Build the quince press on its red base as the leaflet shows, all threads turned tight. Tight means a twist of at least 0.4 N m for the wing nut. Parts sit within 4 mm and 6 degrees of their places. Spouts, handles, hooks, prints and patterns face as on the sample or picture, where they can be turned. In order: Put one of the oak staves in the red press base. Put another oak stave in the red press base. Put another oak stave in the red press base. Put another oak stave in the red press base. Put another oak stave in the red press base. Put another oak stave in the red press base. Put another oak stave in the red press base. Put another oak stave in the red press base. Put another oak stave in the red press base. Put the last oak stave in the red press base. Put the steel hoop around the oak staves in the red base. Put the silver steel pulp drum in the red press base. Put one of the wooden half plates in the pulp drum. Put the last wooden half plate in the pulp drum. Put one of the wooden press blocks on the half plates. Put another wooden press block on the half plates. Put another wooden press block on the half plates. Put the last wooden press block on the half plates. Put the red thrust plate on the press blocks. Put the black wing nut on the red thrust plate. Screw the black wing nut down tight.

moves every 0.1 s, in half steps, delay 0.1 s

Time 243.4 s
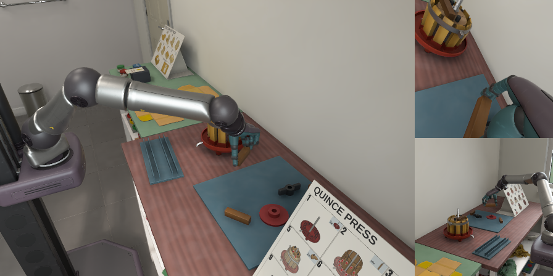C531 R516634452508600499550497586082t515496625i523595627m506592625r490542557l478541552e416568433

R474416605500478500500
R471434615500476500500
R469448623500476500500
R468464630500474500500t499511502r500501500
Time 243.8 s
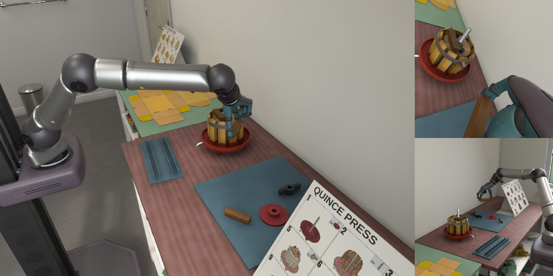C531 R512620470508600500538497592082t515496625i523595627m506592625r490542556l478542551e413561440

R468476632500472500500
R468488634500472500500
R468494634500472500500
R466498634500472500500
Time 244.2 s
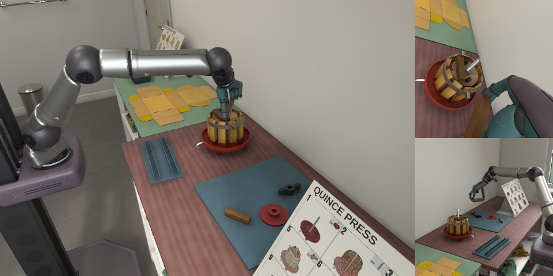C531 R507616493508600501523498597083t514496625i523595627m506592625r490542556l478542551e414558448

R466498634502472500500
R466498634502472500500t501512502m500496500
R468498634500472500500
R468498632500472500500
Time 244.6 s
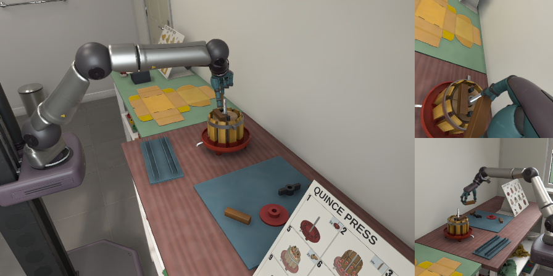C531 R502616516507600502506497600082t514496625i523595627m506592626r490542556l478542551e417559456

R468498634500472500500
R466500634502472500500
R466500634500472500500
R466500632500472500500
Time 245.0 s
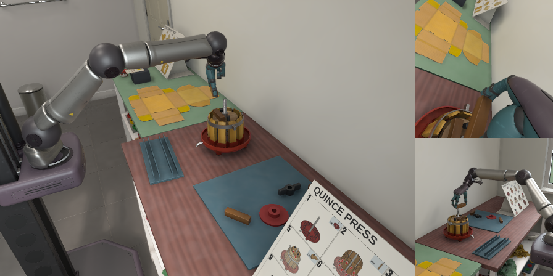C531 R497616539507600503489497599082t514496625i523595627m506592626r490542556l478542551e421563468

R468498632500474500500
R470498627502474500500
R471498619502476500500
R476500593500480500500
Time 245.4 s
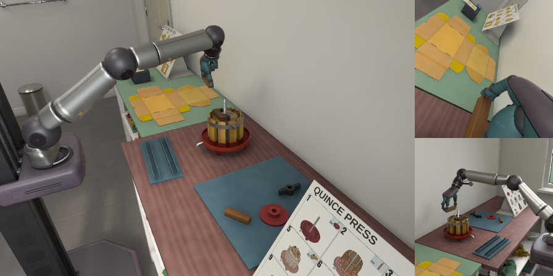C531 R492616562506600504474497596082t514496625i523595627m506592626r490542556l478542551e426570483

R482500566500486500500
R489498535
R493498513
hold
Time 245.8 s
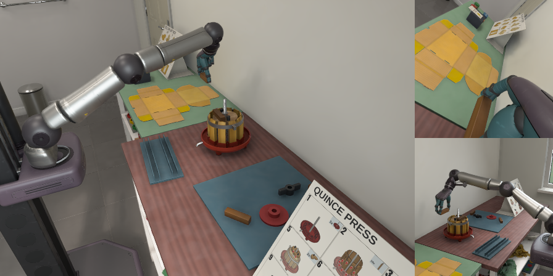C531 R489616573505600505466497594082t514496625i523595627m506592626r490542556l478542551e427579497

R498498496t502511501
hold
hold
B501496500
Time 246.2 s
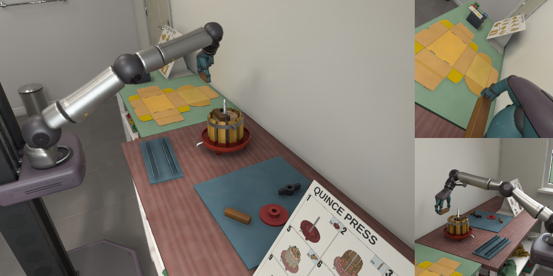C531 R489616574505600505466497594081t516497625i523595627m506592626r490542556l478542551e427579497

B503486500
Rt499510502 B507472500
B510459501
B512449501
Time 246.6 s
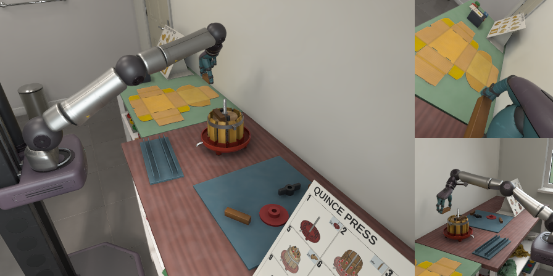C531 R493616567506600505466498594082t515497625i523595627m506592626r490542556l478542551e431579492

B513443501
B514442500
B513445500
B511452500
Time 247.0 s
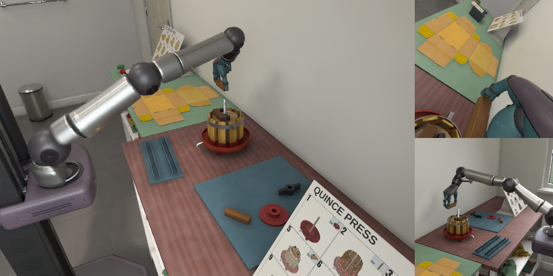C531 R508616546505600505466497594082t515496625i523595627m506592626r490542556l478542551e444579473

R496498500500498498500 B509463501
B506476501
hold
hold
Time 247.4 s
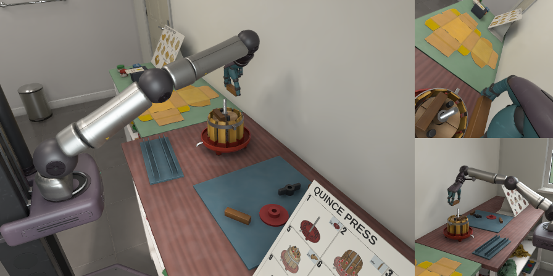C531 R517616534506600505465497594082t515496625i523595627m506592626r490542556l478542551e454579459

hold
hold
hold
hold
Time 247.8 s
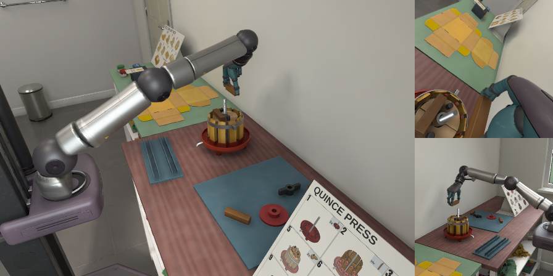C531 R516616536506600505465498594082t515497625i523595627m506592626r490542556l478542551e454579459

hold
hold
R496510498
R492524499
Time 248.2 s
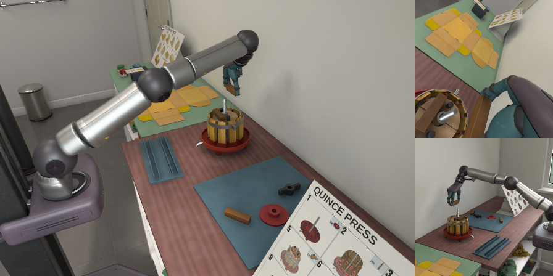C531 R516616536506600505465498594082t515497625i523595627m506592626r490542556l478542551e454580459

R492546497
R492564497
R494576497
R496576498
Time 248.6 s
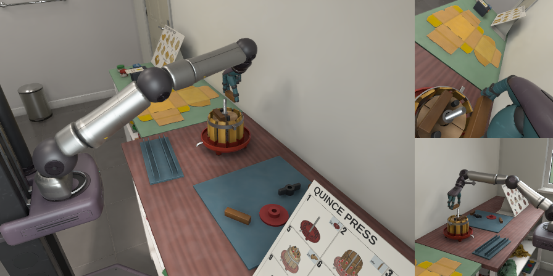C531 R515625536506600505465498594082t515497625i523595627m506592626r490542556l478542551e455578456

R496562498
R498544498
R498524496
hold
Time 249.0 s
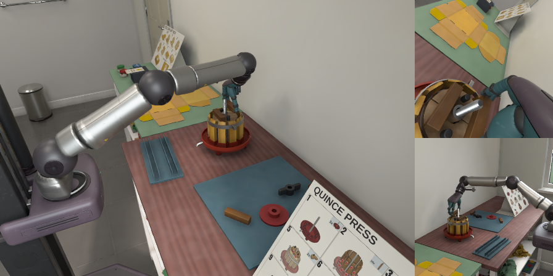C531 R515635536506600505465498594082t515497625i523595627m506592626r490542556l478542551e456579453

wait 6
R498498496
hold
hold
hold
R498506500500502502500
R498516500500504502500
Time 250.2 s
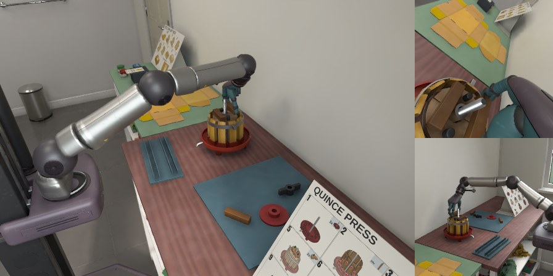C531 R515636535506600505465498594082t515497625i523595627m506592626r490542556l478542551e456579453

R498522500
R498522500
R496520498502502500500
R498518498
